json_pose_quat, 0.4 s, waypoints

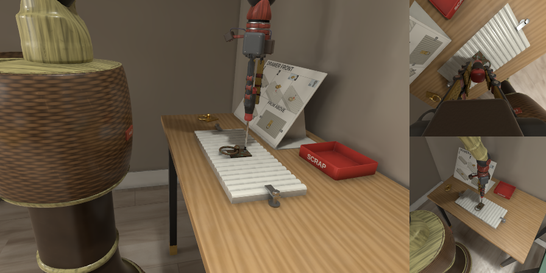R 545 70 182, 0 0 -100, -37 -93 0, 31. Base. Camera 430 -694 358, -2 93 -37, 100 3 4
{"arm": {"position": [0.545, 0.070, 0.182], "rotation": [0.001, -0.982, 0.190, 0.002], "gripper": 0.031}, "base": [0.000, 0.000, 0.000]}

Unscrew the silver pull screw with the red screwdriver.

{"arm": {"position": [0.546, 0.068, 0.181], "rotation": [0.000, -0.962, -0.273, 0.003], "gripper": 0.000}}
